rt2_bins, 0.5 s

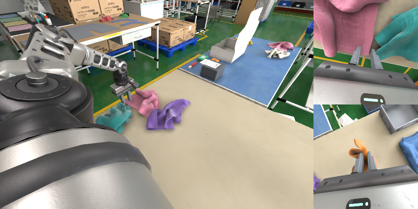R 492 -99 343, 60 -12 -79, -8 -99 10, 12. L 295 638 14, 5 1 -100, -98 -17 -5, 28. Base. Head 54 43. Camera 88 67 531, 43 59 -68, 81 -58 0

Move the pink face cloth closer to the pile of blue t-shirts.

0 128 128 128 128 128 128 240 136 130 128 127 128 128 234 128 128 128 128 128
